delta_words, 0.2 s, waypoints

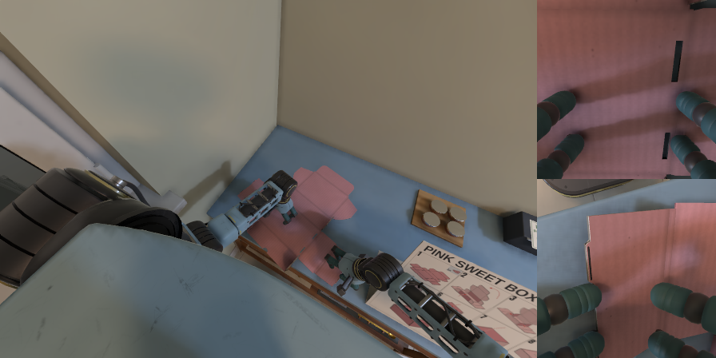R 236 751 113, -19 96 19, -68 -27 68, 28, tips 18 -22 109, 19 22 109, -19 22 109, -19 -23 109. L 45 761 320, 0 100 0, -70 0 71, 71, tips 19 43 129, 19 -44 129, -19 -41 129, -19 43 129. Base. Head 30 58. Camera 776, 0 85 53, 100 0 0

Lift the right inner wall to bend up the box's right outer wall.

R left 9 up 11 away 9 tipaway 2 tipleft 2 close 15t500506498i500500500m500500500r500506498 L down 8 near 1 tipaway 0 open 1t500496500i500496501m500500501r500500500
